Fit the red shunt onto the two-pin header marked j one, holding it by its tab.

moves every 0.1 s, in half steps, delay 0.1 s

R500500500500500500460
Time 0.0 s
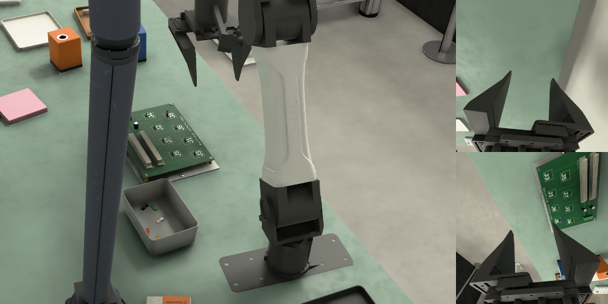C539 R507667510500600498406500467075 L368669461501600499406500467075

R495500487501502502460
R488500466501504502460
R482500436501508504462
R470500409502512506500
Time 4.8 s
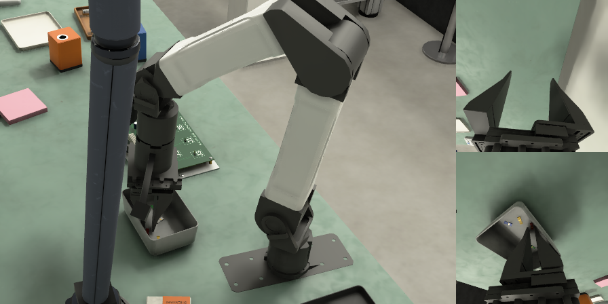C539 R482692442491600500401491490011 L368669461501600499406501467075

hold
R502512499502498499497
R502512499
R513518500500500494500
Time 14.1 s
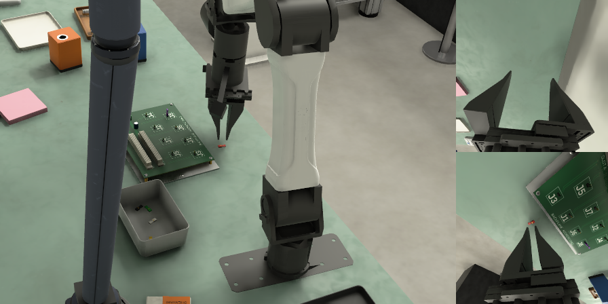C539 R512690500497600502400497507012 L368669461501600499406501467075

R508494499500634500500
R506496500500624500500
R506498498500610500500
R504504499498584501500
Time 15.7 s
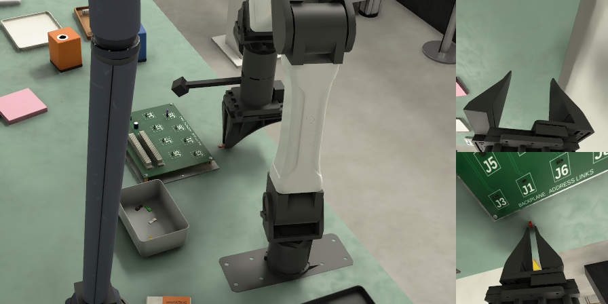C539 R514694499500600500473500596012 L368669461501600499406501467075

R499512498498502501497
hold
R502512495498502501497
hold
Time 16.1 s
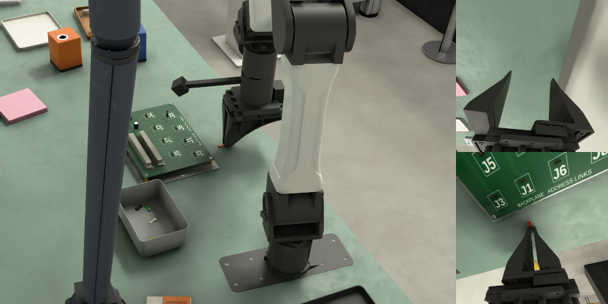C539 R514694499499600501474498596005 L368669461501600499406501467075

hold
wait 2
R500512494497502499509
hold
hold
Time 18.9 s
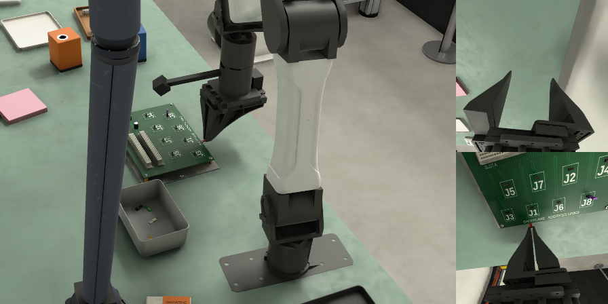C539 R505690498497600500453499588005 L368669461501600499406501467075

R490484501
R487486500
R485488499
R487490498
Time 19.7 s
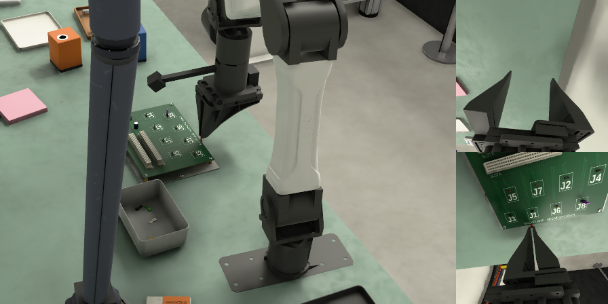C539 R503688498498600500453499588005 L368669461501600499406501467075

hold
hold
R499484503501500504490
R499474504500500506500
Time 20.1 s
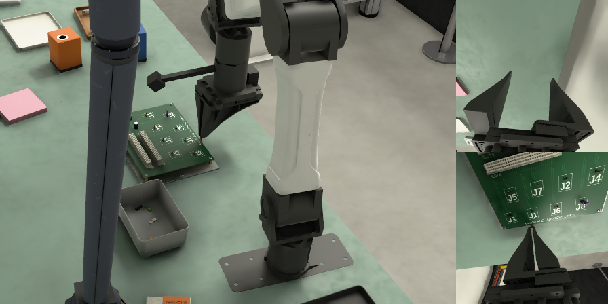C539 R503688498497600500453498588005 L368669461501600499406501467075

R490464501498500507500
R478464497498500507500
R471476495498502505500
R464490494
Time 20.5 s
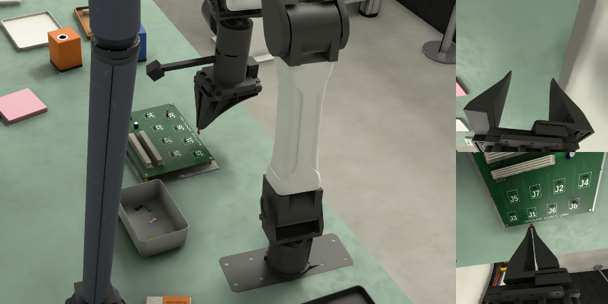C539 R501683498494600499453498588004 L368669461501600499406501467075

R464498494
R468502492
hold
R487500500
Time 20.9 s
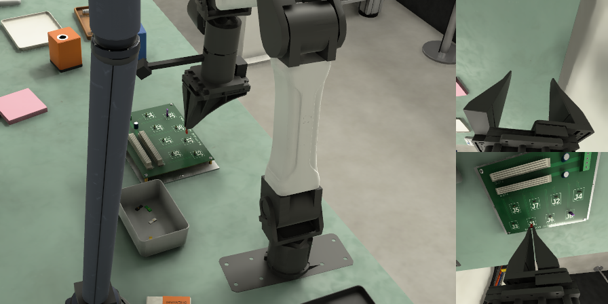C539 R495683496494600499453498588004 L368669461501600499406501467075

hold
hold
R498506501500500500500
R502510499499500498500
R501512497
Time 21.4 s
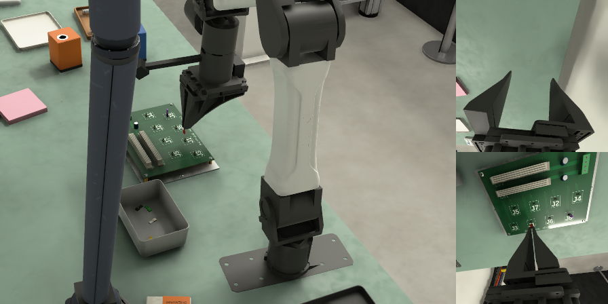C539 R495683497494600499454498589004 L368669461501600499406501467075

R501512496
hold
R499506498
R500506500
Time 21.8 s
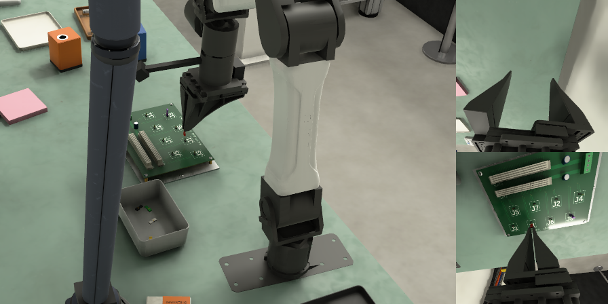C539 R495684496494600499453498588004 L368669461501600499406501467075

hold
hold
hold
hold
R502502499
hold
R502502499
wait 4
R502502499501498497500
hold
hold
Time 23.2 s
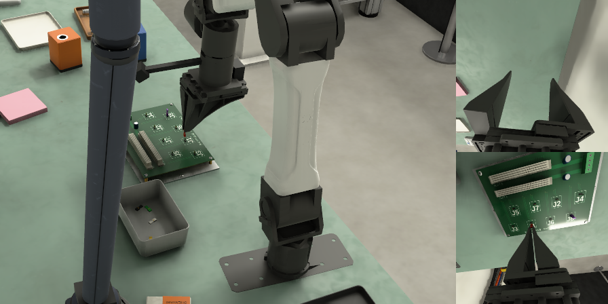C539 R495684496494600499453498588004 L368669461501600499406501467075

hold
hold
hold
R499500498500500500500
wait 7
R499500498
hold
hold
hold
hold
hold
R499500498501500502500
hold
R497500497
hold
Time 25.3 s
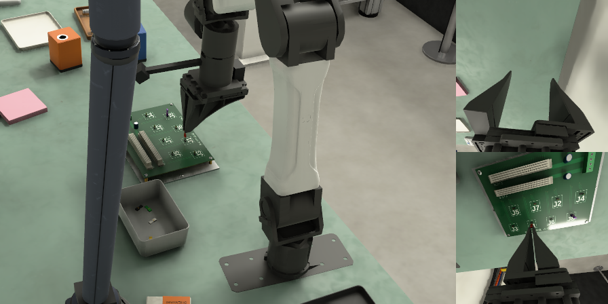C539 R495685496494600499453498588004 L368669461501600499406501467075

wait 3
R498500501
R498502501498500501500
R499504498
R499506498497498499500
R499508498497498499500
R499510498496500499500
hold
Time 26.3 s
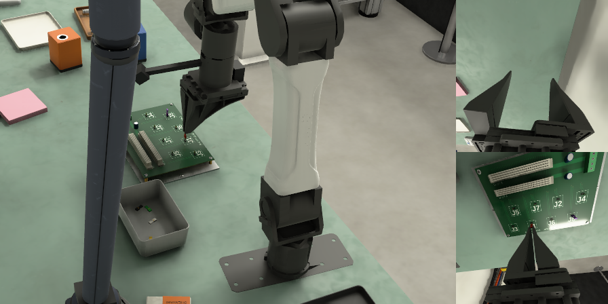C539 R495685496495600498453499588004 L368669461501600499406501467075

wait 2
R499508498
R499512498
R497516497
R496522495
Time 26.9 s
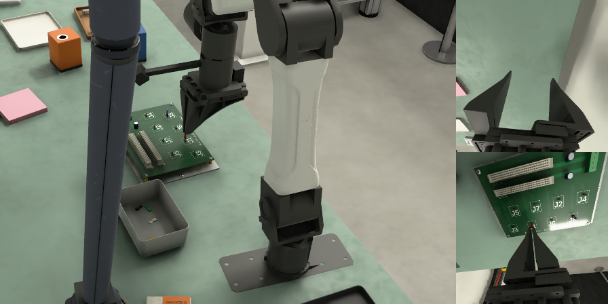C539 R495686496495600498453500588004 L368669461501600499406501467075

R499526496
R499532496
R498534494
R498540494
R498542494
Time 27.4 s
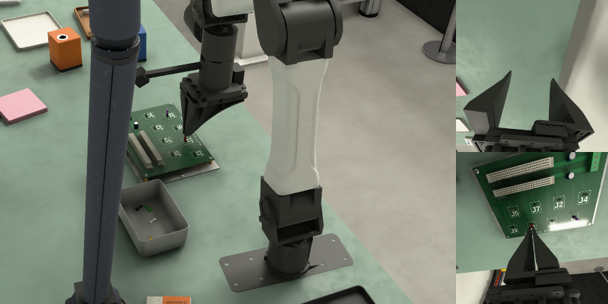C539 R495687496495600498453499588004 L368669461501600499406501467075

hold
hold
R500530494
R502520493
R500512494
R500506494496500499510
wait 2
R498506494497498499500
hold
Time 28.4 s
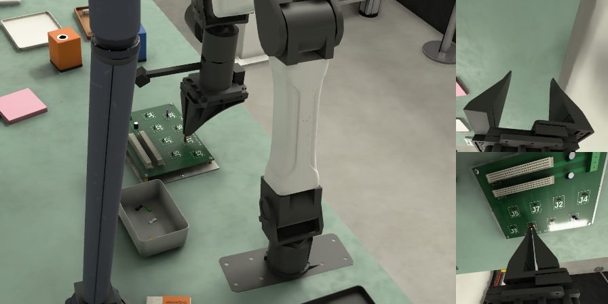C539 R495687496494600498453499588004 L368669461501600499406501467075

hold
hold
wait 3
R497476499499500498516
R496446501504500494500
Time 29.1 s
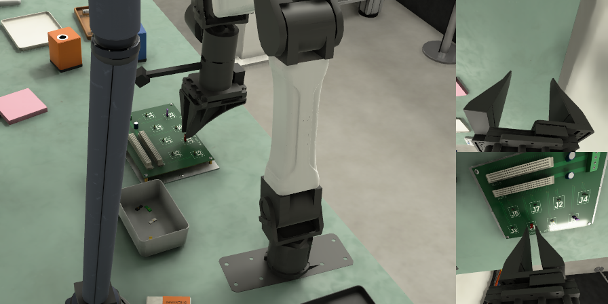C539 R495687496494600499453499588014 L368669461501600499406501467075

R491414503509500490500
R485400501514500485500
R486406496511500483500
R491426493509500484500
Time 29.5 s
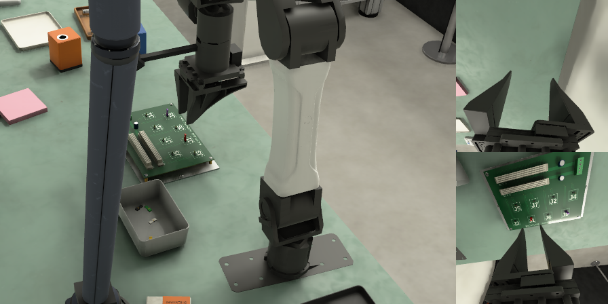C539 R494675496500600502453498588030 L368669461501600499406501467075

R497454492
hold
hold
hold
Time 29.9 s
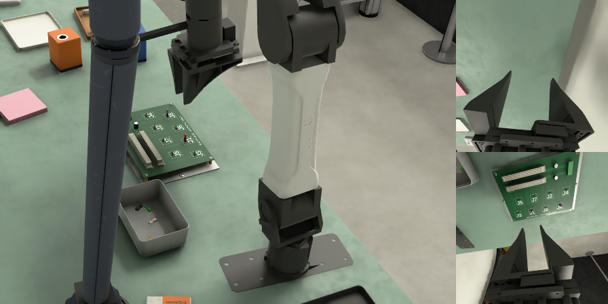C539 R493666495507600505453499588030 L368669461501600499406501467075

hold
hold
hold
hold
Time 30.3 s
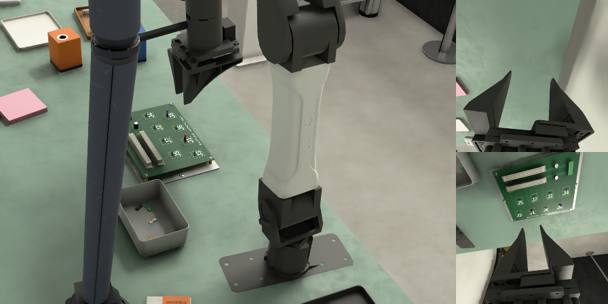C539 R493666495507600505453499588030 L368669461501600499406501467075

hold
hold
hold
hold
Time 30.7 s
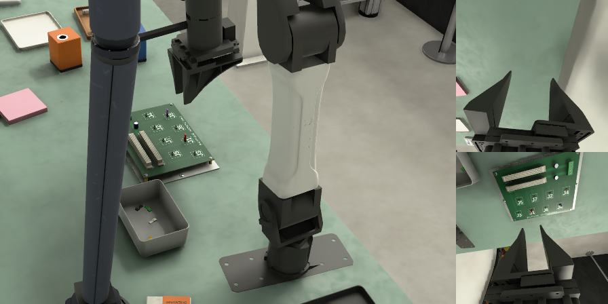C539 R493666495507600505453499588030 L368669461501600499406501467075

done
